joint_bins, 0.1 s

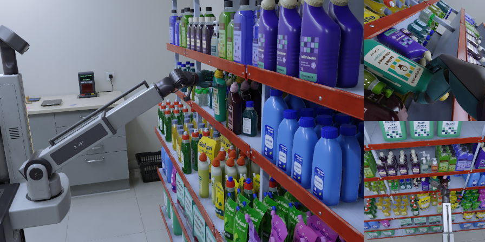R joints 5 119 226 44 -49 -121, 875 23 529, 97 -18 -19, 18 98 0, 63, tips 14 7 123, 22 85 123, 5 84 123, -12 83 119, -27 79 107. Torso joints 513. Base. Camera 328 -1575 832, 21 94 -27, 97 -23 -4

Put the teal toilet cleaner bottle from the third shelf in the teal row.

128 127 133 126 130 129 131 128 128 128 128 128 128 128 128 128 128 128 128 128 128 128 128 128 128 128
